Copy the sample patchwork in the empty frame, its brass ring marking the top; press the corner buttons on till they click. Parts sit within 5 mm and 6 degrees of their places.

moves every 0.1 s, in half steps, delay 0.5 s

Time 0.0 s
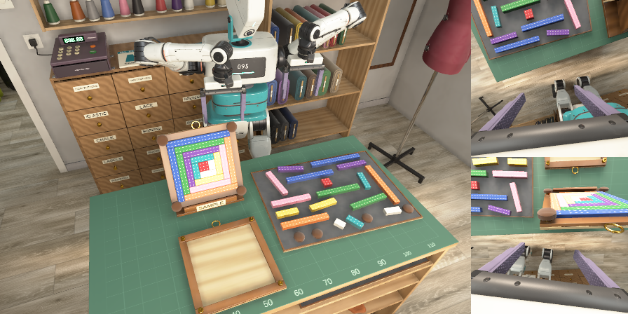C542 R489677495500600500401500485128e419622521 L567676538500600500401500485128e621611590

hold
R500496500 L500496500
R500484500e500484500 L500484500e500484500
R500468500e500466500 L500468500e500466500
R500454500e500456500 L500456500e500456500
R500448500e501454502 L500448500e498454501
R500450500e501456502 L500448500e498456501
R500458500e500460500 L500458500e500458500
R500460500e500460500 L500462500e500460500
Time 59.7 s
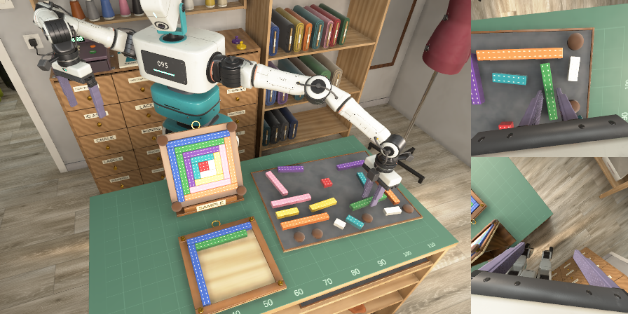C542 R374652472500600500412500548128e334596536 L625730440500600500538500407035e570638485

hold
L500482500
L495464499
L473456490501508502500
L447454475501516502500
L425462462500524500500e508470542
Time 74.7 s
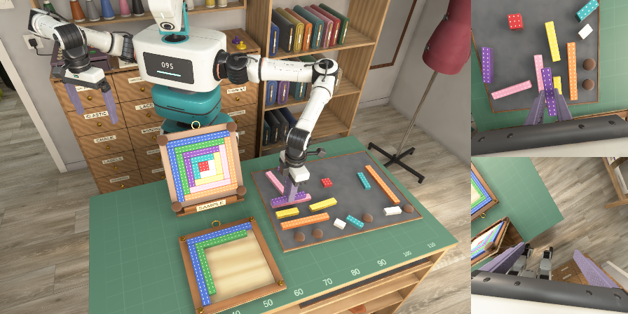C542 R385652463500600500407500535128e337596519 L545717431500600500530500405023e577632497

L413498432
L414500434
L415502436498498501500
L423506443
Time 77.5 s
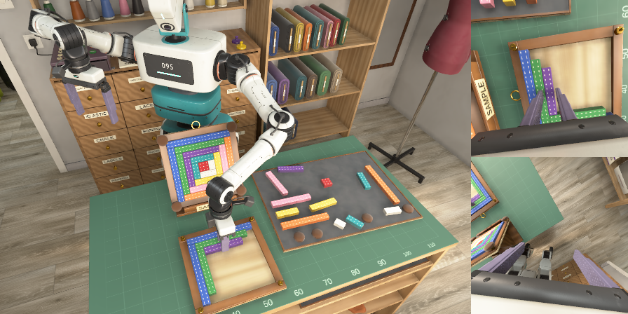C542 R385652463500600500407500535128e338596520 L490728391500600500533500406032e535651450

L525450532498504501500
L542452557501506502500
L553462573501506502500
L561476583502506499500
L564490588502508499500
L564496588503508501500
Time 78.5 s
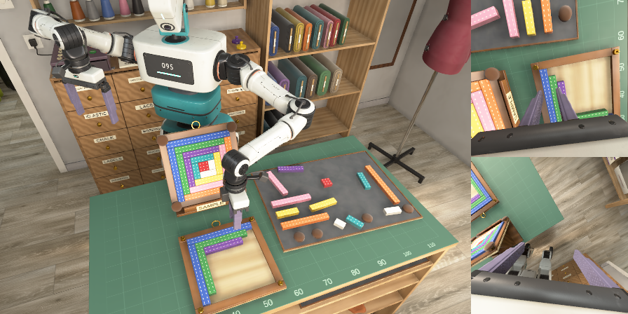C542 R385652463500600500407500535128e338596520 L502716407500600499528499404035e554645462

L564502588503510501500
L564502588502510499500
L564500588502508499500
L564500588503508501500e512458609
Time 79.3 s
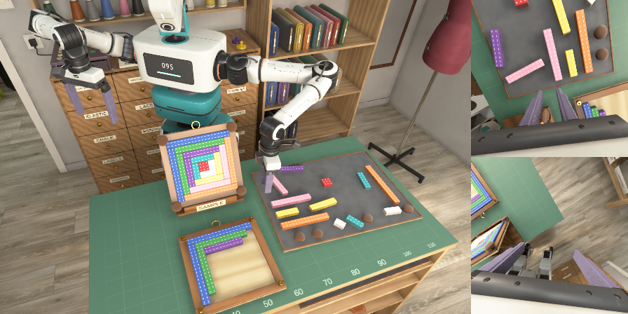C542 R385652463500600500407500535128e338596520 L530715445500600499515499401035e578631502

L555526572502506499500
L543534558502504499500
L527536535
L513532515500502500500e501508502
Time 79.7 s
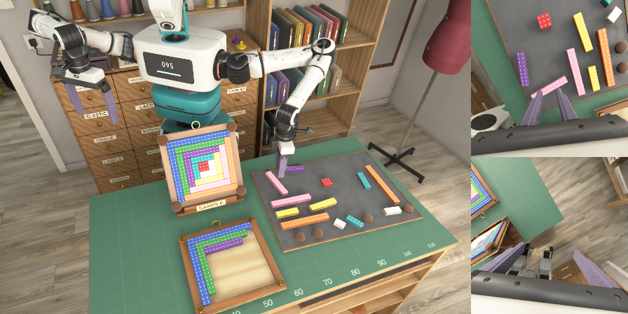C542 R385652463500600500407500536128e337596519 L544716465500600499509499400035e578621527

L505518504e503510501
hold
hold
hold
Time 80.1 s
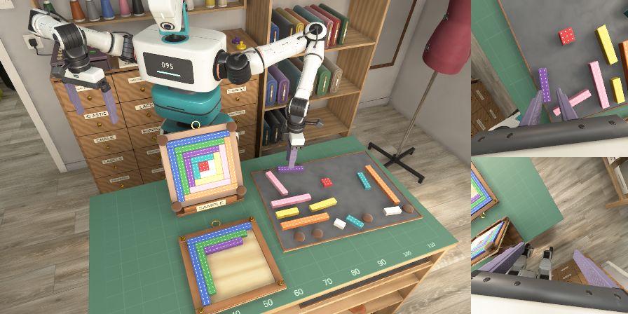C542 R385652463500600500407500535128e337596519 L555720479500600500505500400035e573615543

hold
L498514501
L497526499
L499524498
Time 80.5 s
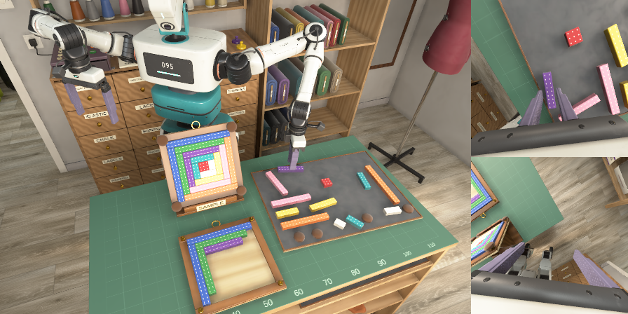C542 R385652463500600500407500535128e337596519 L557725483500600500503500400035e573616544

L500514500
L500506500
L500502500
hold
L500500500502500499465
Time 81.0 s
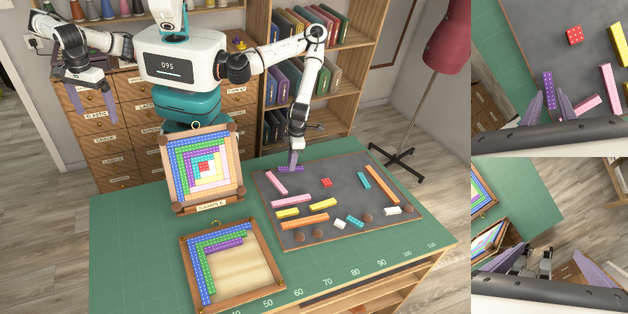C542 R385652463500600500407500535128e337596520 L557728483500600500503500400035e574617542

hold
hold
hold
hold
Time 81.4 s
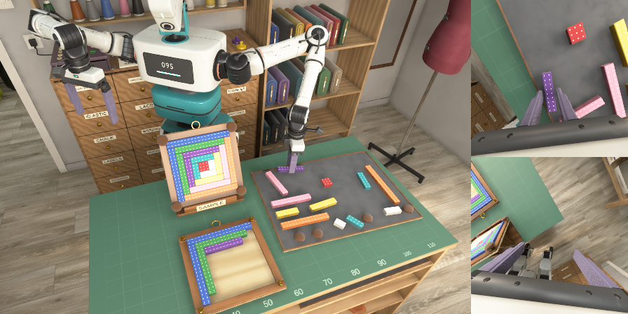C542 R385652463500600500407500535128e337596519 L557730483500600500503500400035e574618541

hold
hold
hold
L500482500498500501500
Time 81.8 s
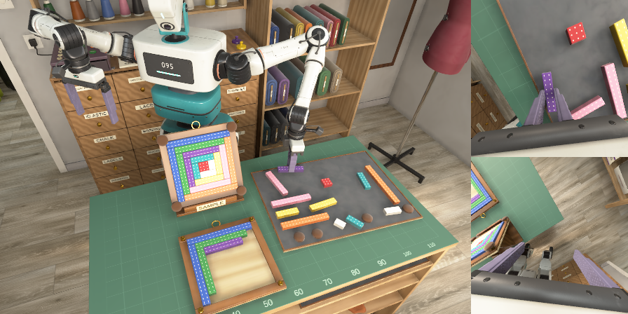C542 R385652463500600500407500535128e337596519 L557730483500600501503501400023e575618540

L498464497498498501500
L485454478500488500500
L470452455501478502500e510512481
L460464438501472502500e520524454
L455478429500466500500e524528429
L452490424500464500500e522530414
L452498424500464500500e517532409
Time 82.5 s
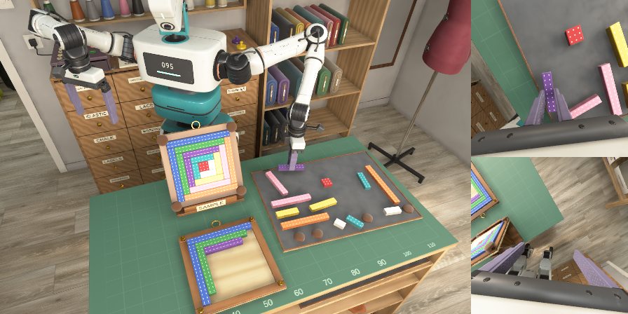C542 R385652463500600500407500535128e337596519 L557726483500600500504500400023e573616543

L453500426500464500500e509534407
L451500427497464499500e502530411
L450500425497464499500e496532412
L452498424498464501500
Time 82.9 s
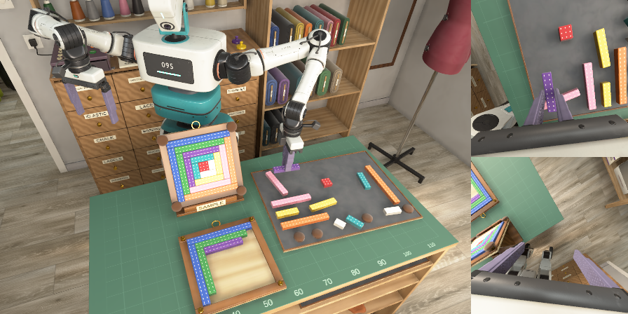C542 R385652463500600500406500535128e337595519 L549718470500600500525500403024e577620533

L453498426500466500500
L451500427500466500500
L451500427498464501500
L453500426498464501500
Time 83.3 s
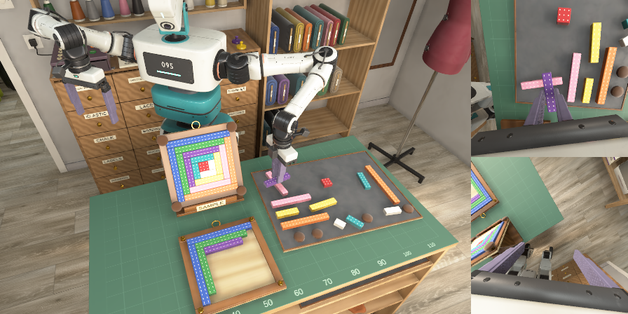C542 R385652463500600500407500535128e337595519 L538717454500600500550500413023e579627512

L453500426499464498500
L452500424499464498500
L452498424497466499500
L451498427498466501500
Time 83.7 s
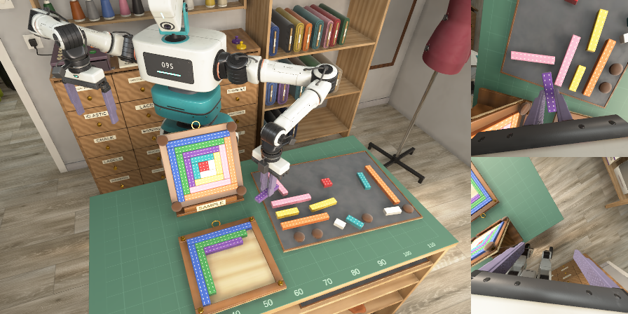C542 R385652463500600500407500535128e337595520 L527717437500600501571501430023e575634493

L451500427498464501500e446508439
L453500426498464501500e439508438
L452498424497464499500e435512443
L451500427499466498500e431510447
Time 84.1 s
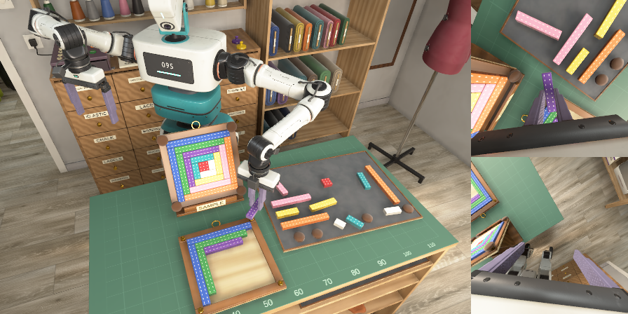C542 R385652463500600500407500535128e337595520 L517717421500600501588501452023e567640476

L453500426497466499500
L453500426497464499500
L452500424497464499500
L453502426498466501500
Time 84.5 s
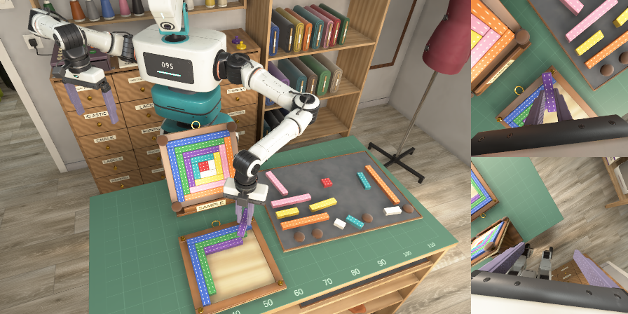C542 R385652463500600500407500535128e337595519 L506717404499600501598501478023e554643462

L457508433498470501500
L464514442497474499500
L477520460496482498500
L489520476497490499500
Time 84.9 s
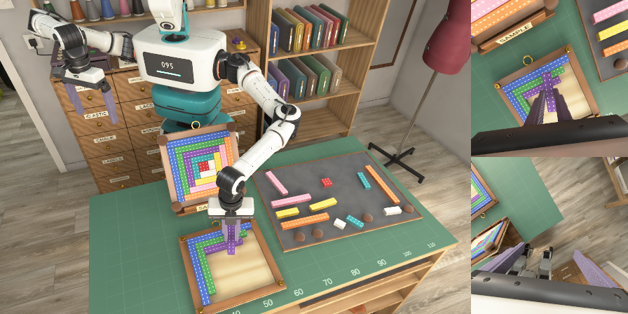C542 R385652463500600500407500535128e337595519 L497717390500600501600500501023e538645450

L498514488
L500506496
L500502500499500498500
hold
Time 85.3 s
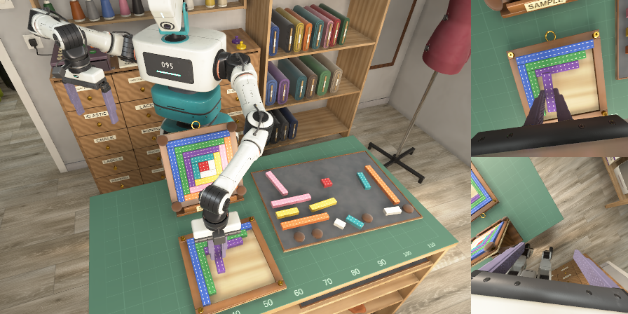C542 R385652463500600500407500535128e337595519 L486719374499600501596501529023e515646443

hold
L499510498
L499520498
L497524499
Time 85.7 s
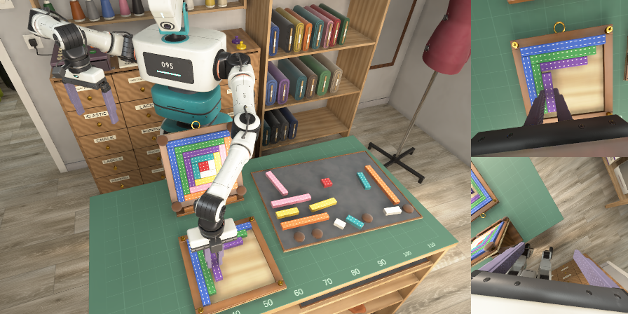C542 R385652463500600500406500535128e337595519 L484722371499600500594501533023e508647442

L497522499500500500500
L496516500
L497512502
L495506503
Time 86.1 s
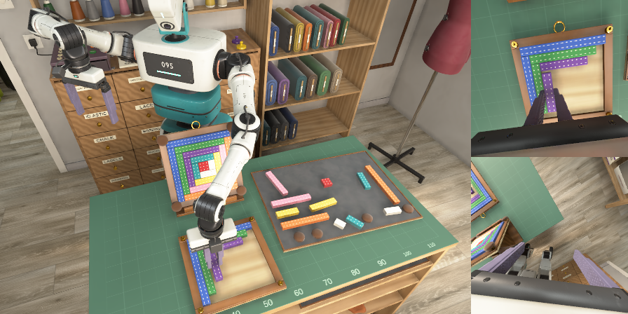C542 R385652463500600500407500535128e337595519 L484722371500600500594500533023e507647442

L497502502500500500510
L498500501500500500509
hold
hold
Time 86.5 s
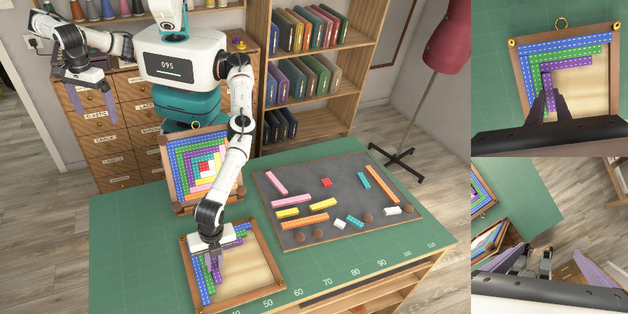C542 R385652463500600500407500535128e337595519 L484727371500600500594500533023e504649442

hold
hold
hold
hold
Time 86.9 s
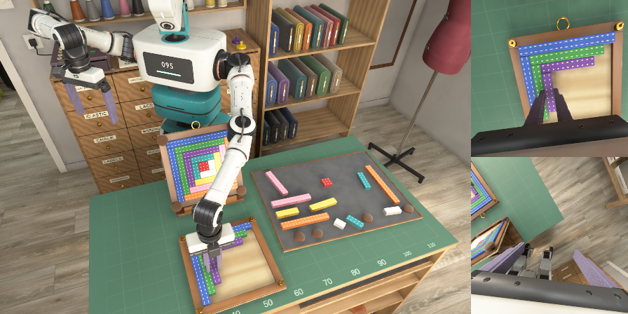C542 R385652463500600500407500535128e337595519 L483728371500600500594500533023e505649442

L504482502500500500503
L511462507
L535450521
L560452540500502500500
L578464552501504502500
L587478559503504501500
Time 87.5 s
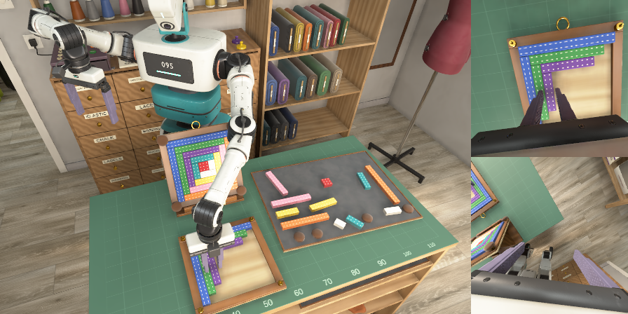C542 R385652463500600500407500535128e337595519 L483728371500600500594500533032e505650442

L590490561503504501500
L592496560
L593500562503504501500
L592500560
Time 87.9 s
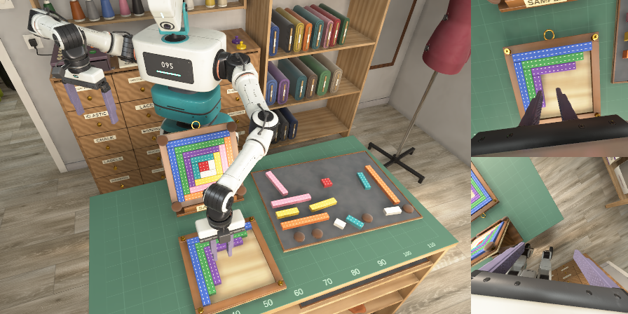C542 R385652463500600500407500535128e337595519 L490719376500600499595500533035e522646444

L592500560502504499500
L590500561
L590500561503504501500
L591500558501504502500
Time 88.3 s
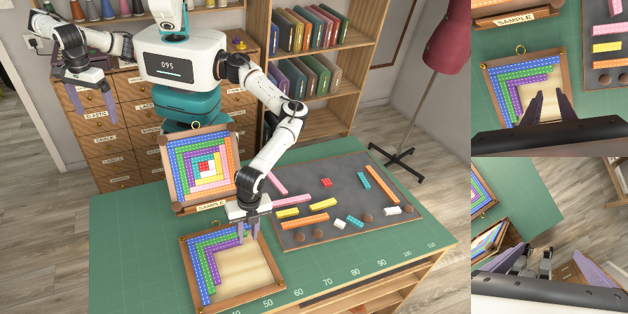C542 R385652463500600500407500535128e337595519 L510715389500600499595500530035e546644455

L591502558500504500500
L589502559502504499500
L590500561
L592500560500502500500
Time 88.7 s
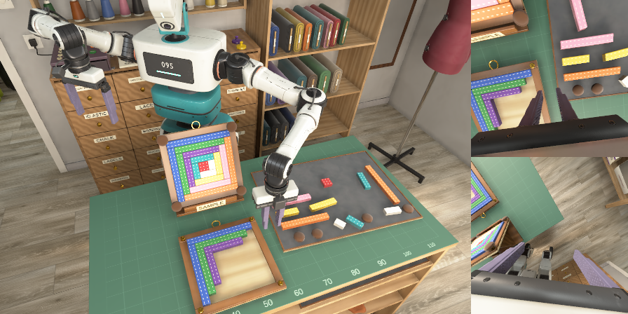C542 R385652463500600500407500535128e337595519 L532715404500600500596500527035e562642470

L591500558500504500500e525480571
L589500559
L589500559503504501500
L592500560502504499500
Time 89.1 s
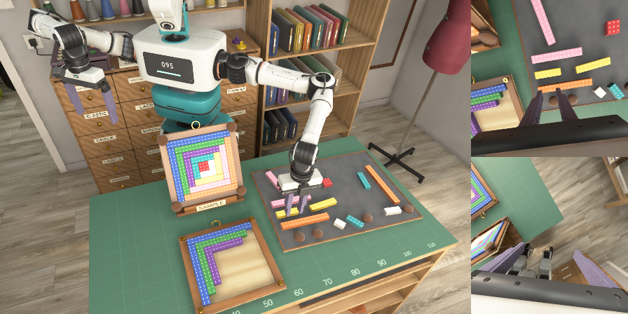C542 R385652463500600500407500535128e337595519 L550715415500600500597500524035e573636486

L591500558500504500500
L589500559
L591500558500502500500e503494545
L592500560500504500500
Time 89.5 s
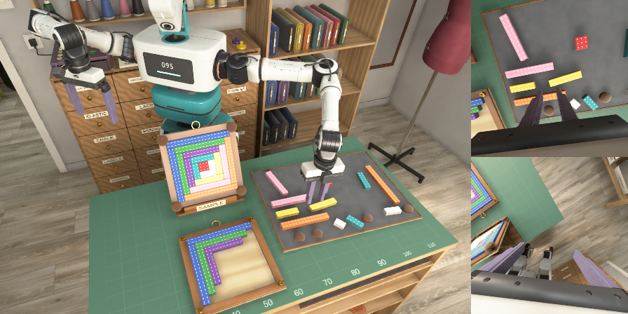C542 R385652463500600500407500536128e337596520 L572715430500600500598500522035e578631501

L589500559
L589502559501504497500
L591508558501504497500
L588514558
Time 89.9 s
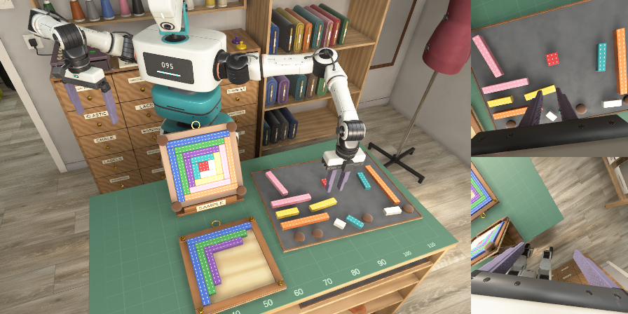C542 R385652463500600500407500535128e337596520 L592715443499600500598501519035e579627513

L576526549500502500500e502522499
L561534539500504500500
L536536523
L518532511
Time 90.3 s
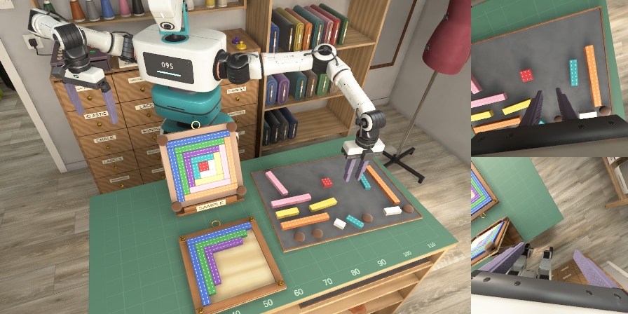C542 R385652463500600500407500535128e337596519 L612716456500600500599500516035e579626520

L506518503501500497500
hold
hold
hold
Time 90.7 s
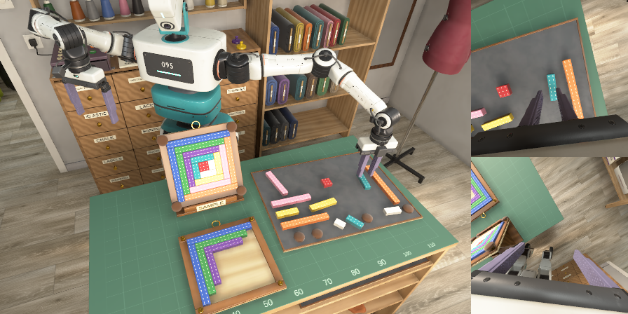C542 R386652463500600500406500535128e337595520 L627722466499600500599501514035e580630519

L499512498
L499524498
L499524498
L499516498
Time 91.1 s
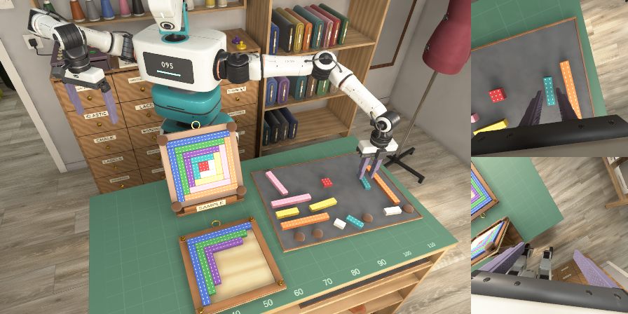C542 R385652463500600500407500535128e337595519 L629725467500600500599500514035e580632517

L499506498
hold
hold
L500500500500500500465
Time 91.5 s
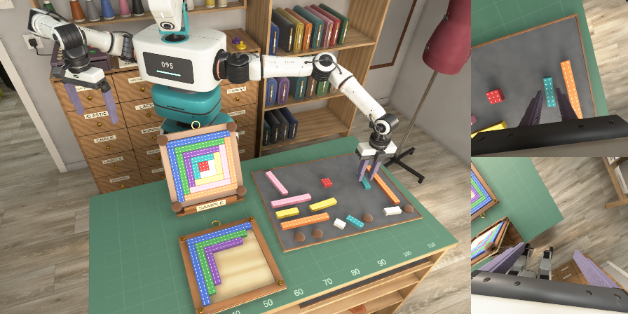C542 R385652463500600500407500535128e337595519 L629728467500600500599500514035e580633516

hold
hold
hold
hold
hold
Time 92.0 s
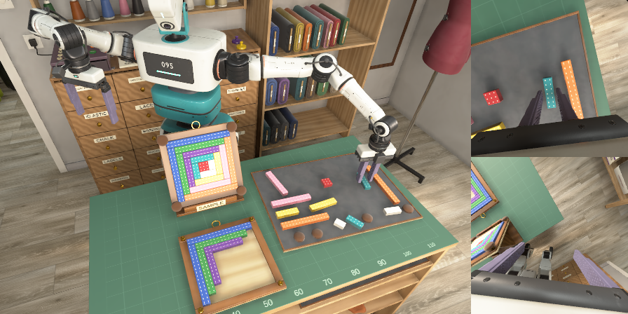C542 R385652463500600500407500535128e337595519 L628730467500600500599500514035e580633516

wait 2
L500482500
L496462498499498498500
L474452487500490500500
L449452472500482500500
L430464457500474500500e497478515
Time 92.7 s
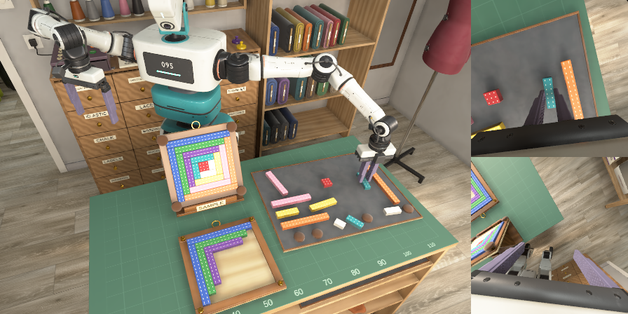C542 R385652463500600500407500535128e337595519 L628730467500600500599500514023e580633516

L416480449498468501500e499486505
L409492446499466503500e499492491
L409498446501466502500e499494482
L409500446501466502500e499498475
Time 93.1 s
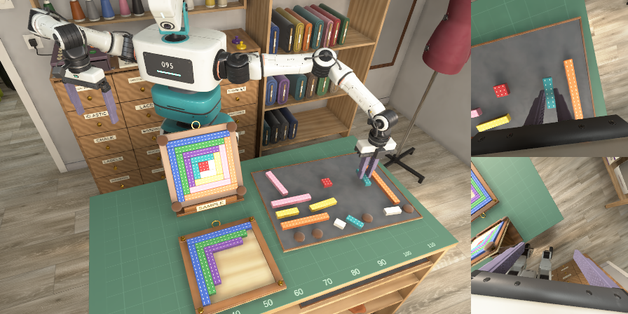C542 R385652463500600500407500535128e337595519 L626723465500600500598500517023e580630519

L409500446499466503500e500506472
L409500446498466501500
L409500446500466500500
L409500446501466502500
